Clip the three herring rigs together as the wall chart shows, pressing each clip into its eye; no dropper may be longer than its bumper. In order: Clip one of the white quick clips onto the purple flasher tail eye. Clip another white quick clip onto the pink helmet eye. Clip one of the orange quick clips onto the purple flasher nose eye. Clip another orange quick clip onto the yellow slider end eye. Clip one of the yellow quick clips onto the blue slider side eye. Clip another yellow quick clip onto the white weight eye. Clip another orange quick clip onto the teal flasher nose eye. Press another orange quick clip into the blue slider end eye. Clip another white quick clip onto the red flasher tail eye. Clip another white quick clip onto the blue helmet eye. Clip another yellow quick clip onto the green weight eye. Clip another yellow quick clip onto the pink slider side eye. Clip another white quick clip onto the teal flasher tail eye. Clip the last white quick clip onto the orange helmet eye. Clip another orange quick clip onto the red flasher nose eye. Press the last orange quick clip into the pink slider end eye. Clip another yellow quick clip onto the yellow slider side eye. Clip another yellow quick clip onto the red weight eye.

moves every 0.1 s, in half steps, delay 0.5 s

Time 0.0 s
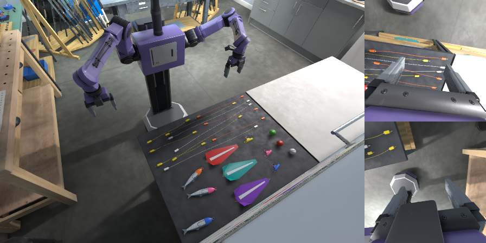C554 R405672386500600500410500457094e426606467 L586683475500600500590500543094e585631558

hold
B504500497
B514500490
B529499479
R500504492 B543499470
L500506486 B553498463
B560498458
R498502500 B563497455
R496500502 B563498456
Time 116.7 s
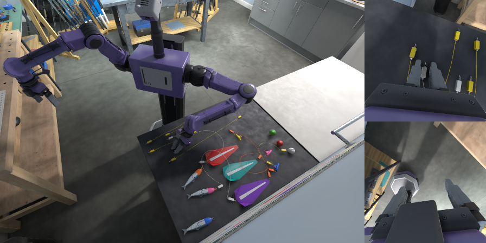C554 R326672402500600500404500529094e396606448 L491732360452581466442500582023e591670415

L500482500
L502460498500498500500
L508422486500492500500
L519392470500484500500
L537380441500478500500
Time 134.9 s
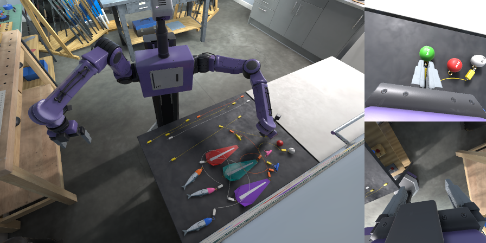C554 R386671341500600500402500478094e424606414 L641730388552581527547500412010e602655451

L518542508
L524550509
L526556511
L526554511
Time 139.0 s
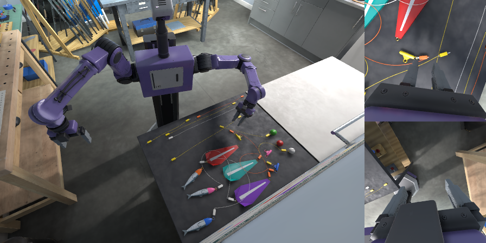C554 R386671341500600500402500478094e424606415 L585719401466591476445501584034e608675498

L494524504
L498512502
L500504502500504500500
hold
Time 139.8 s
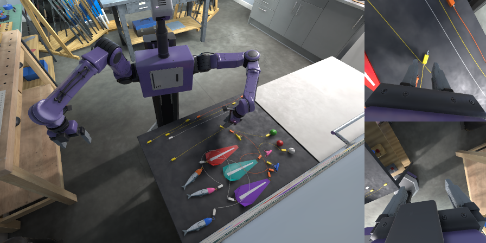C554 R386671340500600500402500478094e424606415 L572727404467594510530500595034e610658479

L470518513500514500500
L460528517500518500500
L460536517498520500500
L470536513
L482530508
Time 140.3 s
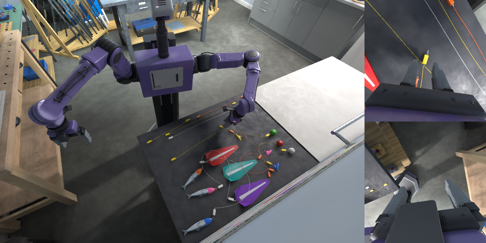C554 R386671340500600500402500478094e424606414 L572727405468594511531500595025e610658478

L492518504500504500500
L498510502500502500477
hold
hold
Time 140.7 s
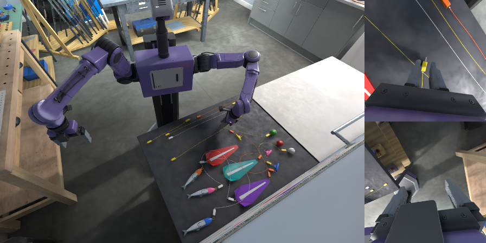C554 R386671341500600500402500478094e424606414 L567731407469594513539500592023e609658476

L500500500
L500496500
L500482500
L502462498500494500500
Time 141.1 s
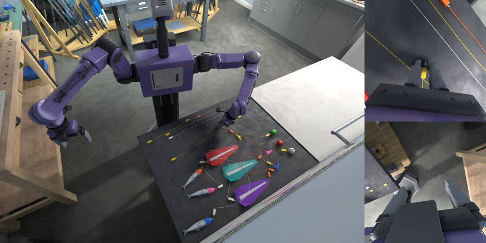C554 R386671341500600500402500478094e424606414 L565735408469594514542500591014e609658475

L516434488500466500500
L535412477500434500500
L561412460500404500500
L585424446500386500500
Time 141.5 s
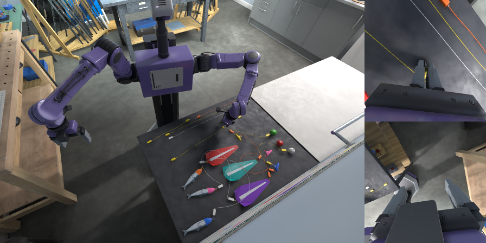C554 R386671341500600500402500478094e424606414 L565735408469594514542500591011e609658475

L604444433502378500500
L616462425500376500500
L620476421500374500500
L624486419500374500500
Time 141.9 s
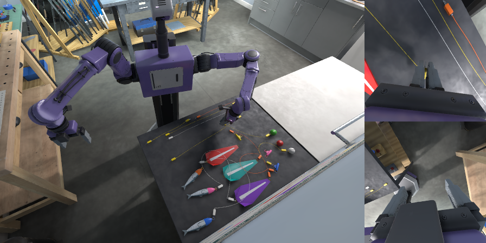C554 R385671340500600500402500478094e424606414 L568725405467594507523501597011e610659479

L624494419498374500500
L624500419498374498500
L624506419498374498500
L624512419498374498500
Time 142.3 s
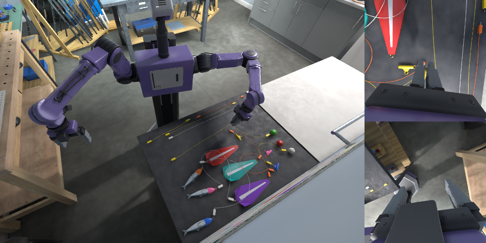C554 R386671341500600500402500478094e424606414 L583716395469594487460500592011e610662486

L620526419498374498500e490464424
L614540423498374498500e486472412
L592560436498384498500
L567574454498398498500
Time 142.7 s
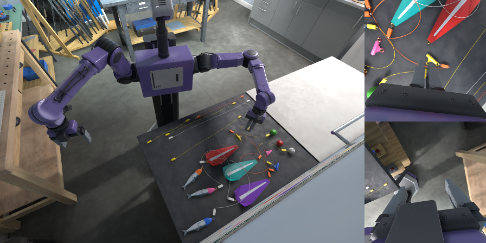C554 R386671341500600500402500478094e424606415 L602715383484594471411499547011e610661484

L539574473498430498500
L518562486
L506540496
L500522500500496498500
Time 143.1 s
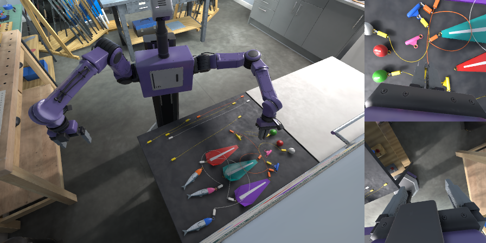C554 R386671341500600500402500478094e424607415 L621719371506594467402499481011e609655473

hold
hold
hold
hold
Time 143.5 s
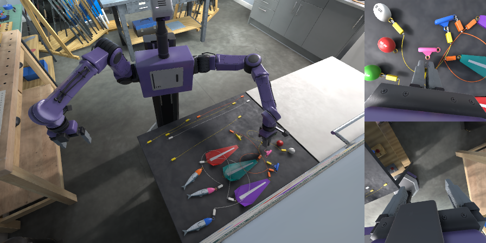C554 R386671340500600500402500478094e424607415 L628729366518594471416499446011e607655463

L500502494
L500504488
L500508482
L500510482
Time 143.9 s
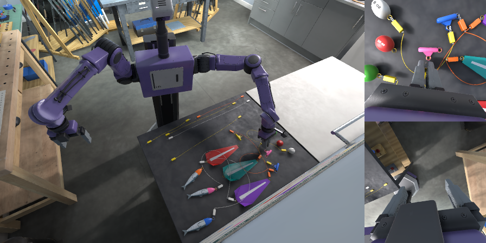C554 R386671340500600500402500478094e424607415 L628731366519594471416500445011e606655462

L500514486
L500518492
L502524496
L500528498
L500530498
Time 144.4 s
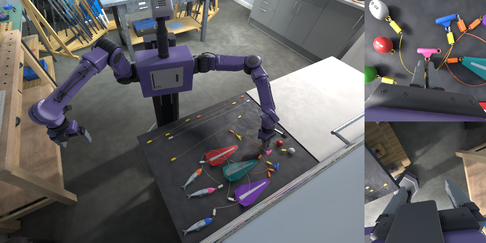C554 R386671341500600500402500478094e424607415 L628732365519594472416500445011e606655460

L502540498
L502546496
L504552496
hold
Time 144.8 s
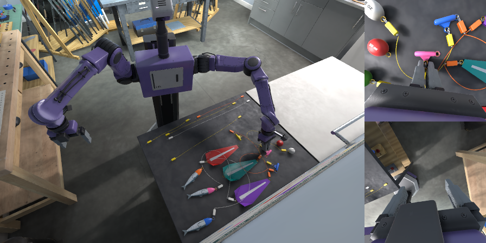C554 R386671341500600500402500478094e424607415 L628734363519594472416500445011e605656458

L504550498
hold
hold
L502516500
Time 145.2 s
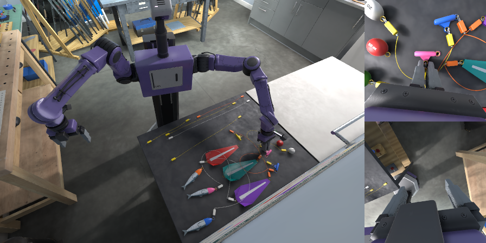C554 R385671341500600499402500478094e424607415 L628735363520593470416500445011e605656457

L500492502
L496486506
L492486512
L483486524
L477490535
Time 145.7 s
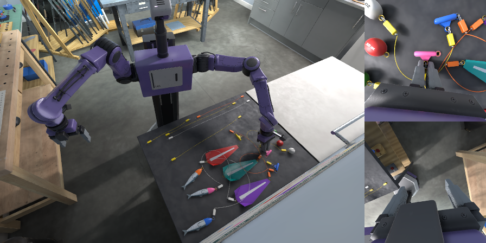C554 R385671342501600499402500478094e424607415 L628736363520593470416500445011e605657456

L475496541
R502500498 L477500539
R502500498 L479502531
R500500500 L481500524
